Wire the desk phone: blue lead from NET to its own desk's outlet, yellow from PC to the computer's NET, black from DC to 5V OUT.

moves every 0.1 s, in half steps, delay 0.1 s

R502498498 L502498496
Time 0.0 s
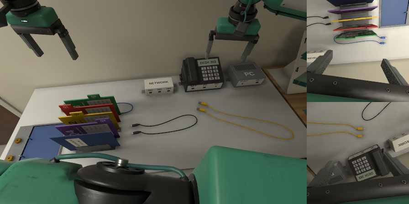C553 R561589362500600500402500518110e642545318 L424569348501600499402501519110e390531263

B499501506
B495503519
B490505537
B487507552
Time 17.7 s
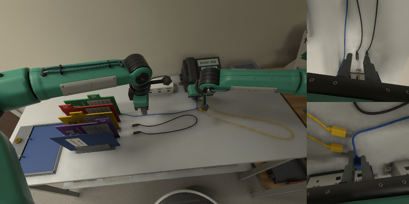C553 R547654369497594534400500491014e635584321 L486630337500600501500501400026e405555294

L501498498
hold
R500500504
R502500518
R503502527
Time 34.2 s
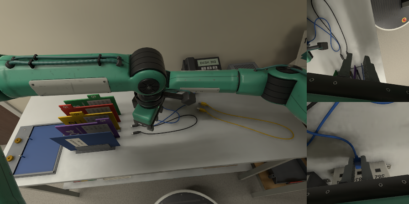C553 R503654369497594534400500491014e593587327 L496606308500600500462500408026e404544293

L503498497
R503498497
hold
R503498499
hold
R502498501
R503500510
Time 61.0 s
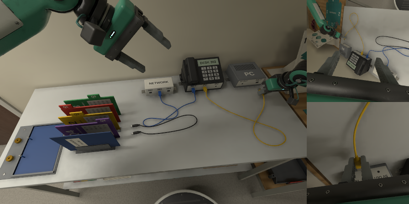C553 R628651370491594533401494491014e685573279 L499559328570571506429571493079e388543271

R515514540e480506531
R500510528 L499498497
R497506514
R496500505
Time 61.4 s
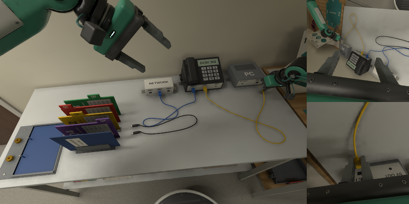C553 R634655380496594534400499491014e681574285 L499559329570571506429571493079e388543271

hold
hold
R501498498
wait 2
R501500509501502498500
R503500520
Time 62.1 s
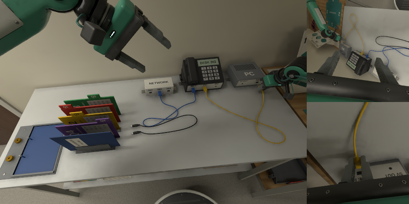C553 R633655380496594534400499491014e681575285 L499559328570571506429571493079e388543271

R500498522
R500498517
R499498513501500498500
R500496511
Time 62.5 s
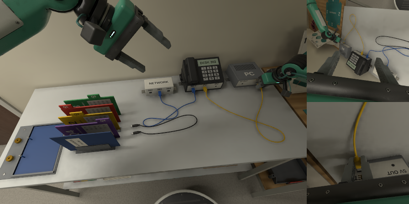C553 R634655384497594534400500491014e679576288 L499559329570571506429571493079e388543271

hold
R498498506
R499498504
hold
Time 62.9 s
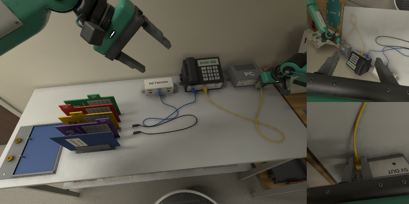C553 R634655386498594534400501492014e678576289 L499559328570571506429571494079e388543271

hold
R496498509
R498498516502500501500
R496498522504500501500
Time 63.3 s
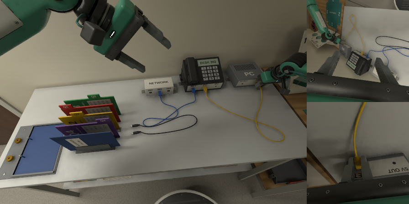C553 R634655386498594534400501492014e678576290 L499559328570571506429571493079e388543271

R496498526
R497498525
hold
R497498518506500500500
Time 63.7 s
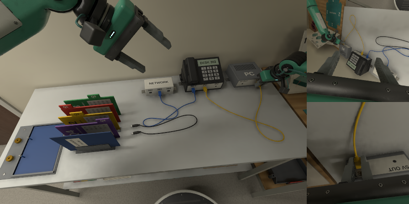C553 R634655388498594533400501492014e676577291 L499559328570571506429571494079e388543271

hold
R498498516
R499498508
R498498499504500501500
R498498495502500501500
R498498495
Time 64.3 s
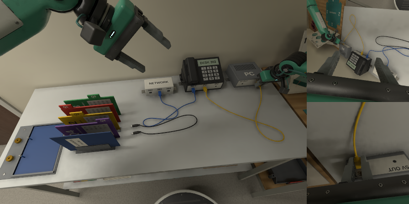C553 R634655388498594534400501492014e677576291 L499559329570571506429571493079e388543271

hold
hold
hold
hold
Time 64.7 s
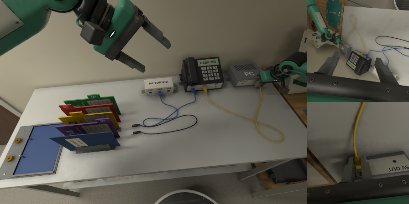C553 R634655388498594534400501492014e677576290 L499559329570571506429571493079e388543271

R497498497500500500514
R497492497
R496468488
R488444476500498500504
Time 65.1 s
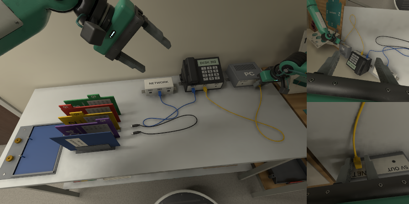C553 R633654387498594534400501492028e677576290 L499559328570571506429571493079e388543271

R450442464500490500500
R407454458500482500500
R380466460500476500500
R376472461498474499500e473498537
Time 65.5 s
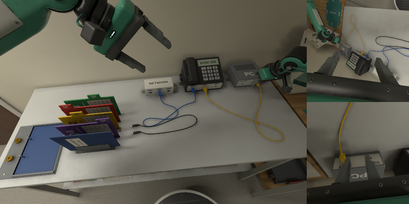C553 R620643380495594534402501483032e679573289 L499559328570571506429571493079e388543271

R374474460497474501500e466500543
R374474460499476502500e461500547
R375478458500476500500e455504549
R376478459500476500500e448510551
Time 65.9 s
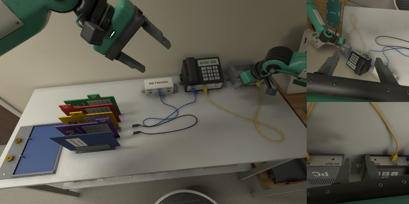C553 R593638372489594532406501465032e673573297 L499559329570571506429571493079e388543271

R375482458498476499500e443510553
R375484458497474501500
R374488460497474501500
R375492458500474500500
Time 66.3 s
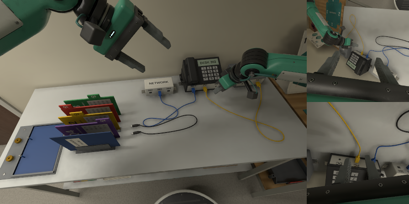C553 R566635363483595528415501448032e661574308 L499559329570571506429571493079e388543271

R375496458500476500500
R376500459500476500500
R376504459500476500500
R376508459500474500500
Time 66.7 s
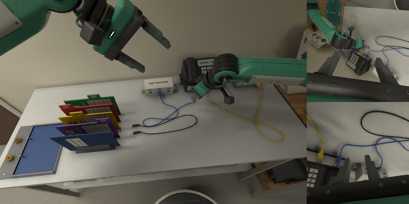C553 R543635356480595525424501435032e643577319 L499559328570571506429571493079e388543271

R376512459500474500500
R377516457499476502500
R379520458499476502500
R379520458500476500500
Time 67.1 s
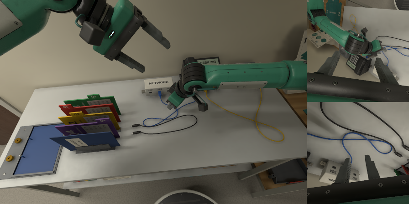C553 R516637348476595520437501422032e621580326 L499559328570571506430571493079e388543271

R379520458500476500500
R381520459500476500500
R385520460500476500500
R392520463500478500500
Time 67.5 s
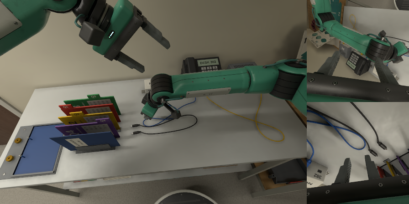C553 R489643339473595515452500412032e596583328 L499559328570571506430571493079e388543271

R428530475499484502500
R468538488
R495526496
hold
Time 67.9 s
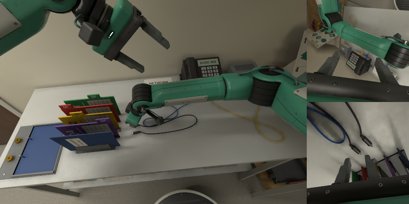C553 R472650334472595511463500407032e580586325 L499559328570571506430571493079e388543271

R503498499
hold
hold
hold
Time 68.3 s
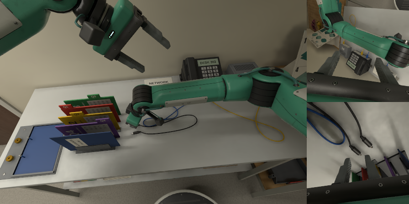C553 R472651334471595511463500407032e580587325 L499559328570571506430571493079e388543271

R504498500
R506496500
hold
hold
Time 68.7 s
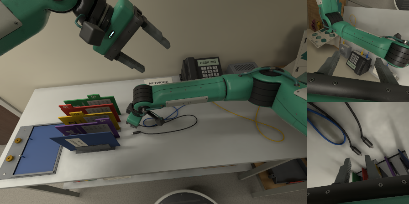C553 R473650334471595511463500407032e581587325 L499559328570571506430571493079e388543271

hold
R502518501500490500500e498516495
R500534504500482500500e497524490
R500538504500486500500
R502530501502492501500
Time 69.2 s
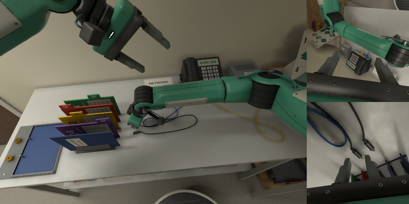C553 R473654335471595509469500405032e581589324 L499559328570571506430571493079e388543271

R503524499
R503514499
hold
R501500498
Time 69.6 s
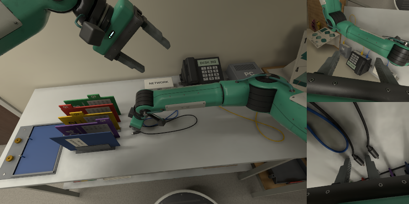C553 R473660335470595509472500404032e581592323 L499559328570571506430571493079e388543271

R501498498500500500468
hold
hold
hold
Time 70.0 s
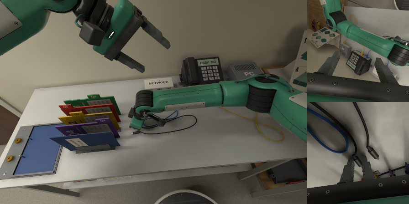C553 R473660335470595509473500404011e580592323 L499559328570571506430571493079e388543271

hold
hold
R510468502500504500500
R526442506500508500500
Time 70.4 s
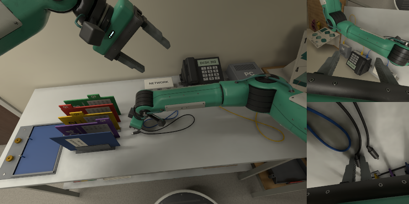C553 R473660335470595509472500404011e580592323 L499559328570571506430571493079e388543271

R566442519500520500500
R604460531500534500500
R624468541500540500500
R626472540498540499500e609492501
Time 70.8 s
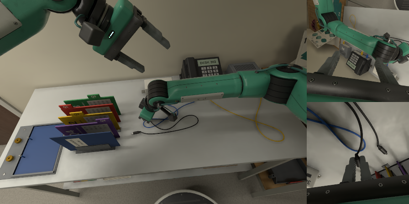C553 R489649340472595515455500411011e593586327 L499559328570571506430571493079e388543271

R626476540498540499500
R626480540500542500500
R626484540500542500500
R631490539501542498500
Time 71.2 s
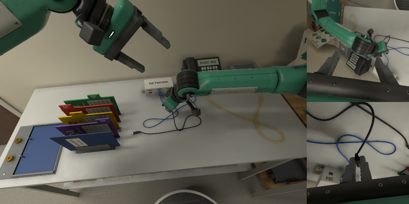C553 R512645348477595521433500426011e617584326 L499559328570571506430571493079e388543271

R628498541501542498500
R628504541500542500500
R629510539500540500500
R627514538500540500500
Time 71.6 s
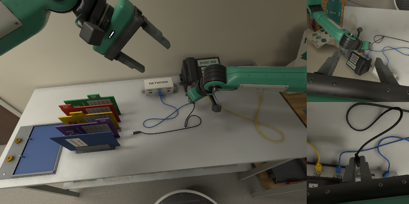C553 R543644358485595528411500454011e638582320 L499559328570571506430571493079e388543271

R627520538500542500500
R625522537500540500500
R607520539500534500500
R582520542501528498500
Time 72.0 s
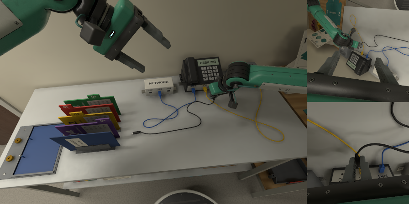C553 R570649366494595530402500482011e654581311 L499559328570571506430571493079e388543271

R546520543501516498500
R513518539
R496510526
R498504512
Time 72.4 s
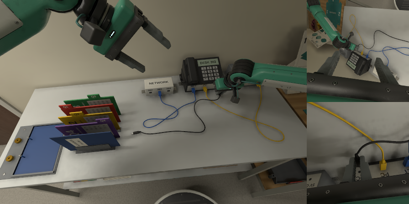C553 R578653375497595531400500491011e657582309 L499559329570571506429571493079e388543271

hold
hold
hold
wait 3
R499498497
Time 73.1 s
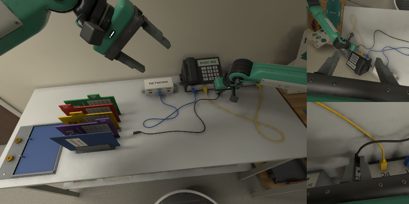C553 R578653376497595531400500491011e655582309 L499559328570571506430571493079e388543271

hold
R498498499
hold
hold
R505500510
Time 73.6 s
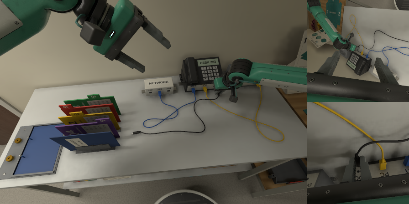C553 R577653376497595531400500491011e655582310 L499559328570571506430571493079e388543271

R507500522
R504500523
R502500518
R501498513501502498500
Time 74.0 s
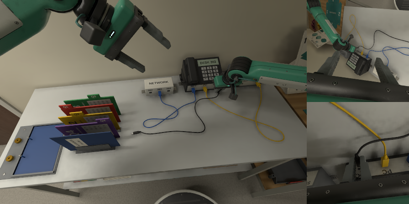C553 R578654379497595531400500491011e654582311 L499559328570571506429571493079e388543271

R502498511
R499498508
hold
hold
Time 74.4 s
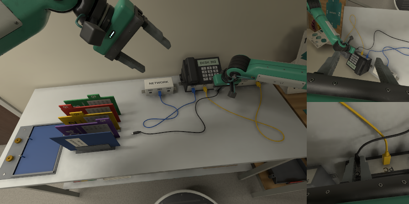C553 R578654382499595530400501492011e652582312 L499559328570571506429571494079e388543271

R500498511504498501500
R497498518
R498498523506500502500
R497498525
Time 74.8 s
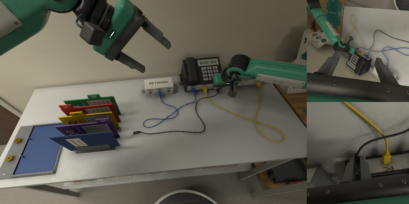C553 R578654383498595530400501491011e652582312 L499559328570571506429571494079e388543271

hold
R499498519506500500500
hold
hold
R499498508504500501500
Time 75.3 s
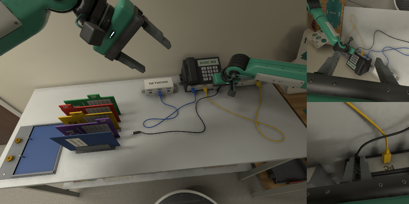C553 R578654383498595530400501492011e651583312 L499559328570571506429571494079e388543271

R501498498
R500498496
R500498496502500501500
R498498495
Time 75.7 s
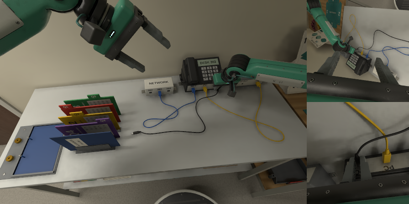C553 R578654383498595531400501492011e652582312 L499559329570571506430571493079e388543271

hold
hold
R499498497500500500517
R499492497
R500470489
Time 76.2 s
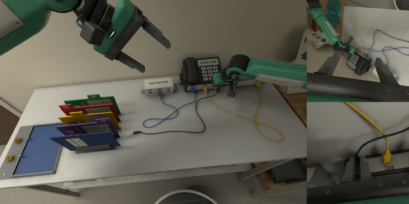C553 R578654383498595531400501492019e652582312 L499559329570571506429571493079e388543271

R492448476500496500503
R460442459500486500500
R426448448500474500500
R402458443500466500500
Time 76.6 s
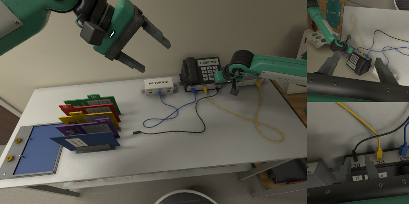C553 R574645378497595531401501487031e654579312 L499559328570571506429571493079e388543271

R393464444500464500500
R394468442500464500500
R394472440499464502500
R394476440499464502500
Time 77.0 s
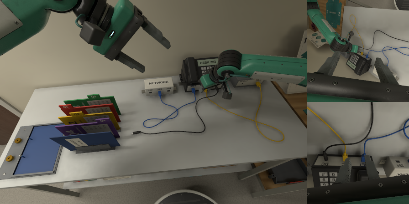C553 R555638368490595530406501466031e645577318 L499559328570571506430571493079e388543271

R392482441500464500500
R388490440500462500500
R391496439498462499500
R393504440500462500500
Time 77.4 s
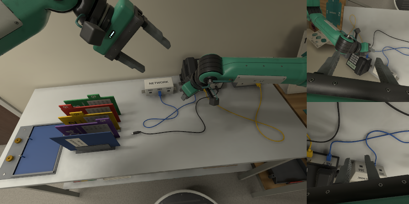C553 R532634356482595526419501442031e630577324 L499559328570571506429571493079e388543271

R393510440499464502500
R394518440499464502500
R396524441500464500500
R396528441500464500500e406526500
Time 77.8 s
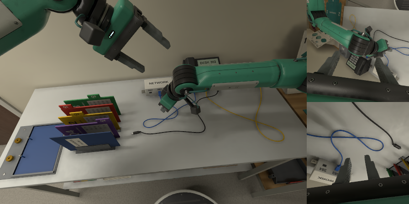C553 R505636342475595518441500419031e611579328 L499559328570571506430571493079e388543271

R397530439499464502500
R401528441499466502500
R410528449501468503500
R443536465502478501500
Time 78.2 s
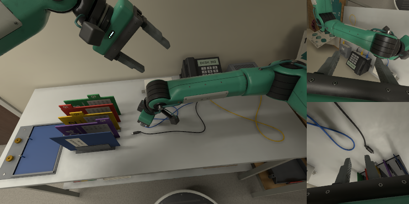C553 R483643329472595511464500407031e591584327 L499559328570571506430571493079e388543271

R478538485
R497524497
R503508497499500502500
hold
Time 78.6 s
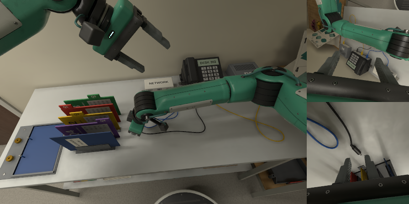C553 R475650325471595509474501404031e583587325 L499559328570571506430571493079e388543271

hold
hold
hold
hold
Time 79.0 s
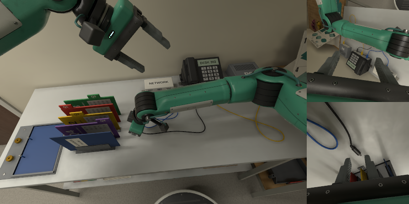C553 R475650325470595508474500404031e583587325 L499559328570571506430571493079e388543271

hold
R503498499
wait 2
R501516503
R500534504
R500538504500498500500
R501530503
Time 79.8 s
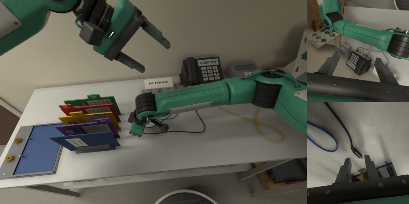C553 R475654325470595508474500404031e583589325 L499559328570571506430571493079e388543271

R503522499
R503514499
R503506499
hold
